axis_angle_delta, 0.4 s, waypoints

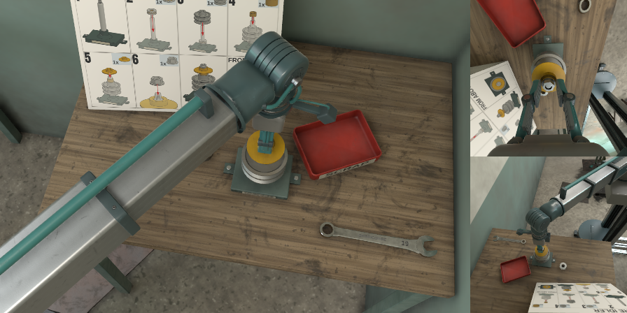R 536 635 173, 0 0 -100, 0 -100 0, 29. Base. Camera 548 203 1008, -7 42 -91, 99 17 0

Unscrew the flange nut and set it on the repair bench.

position: 0.0 0.0 0.0; rotation: 0.00 0.00 -1.00 59.2
base: 0.0 0.0 0.0
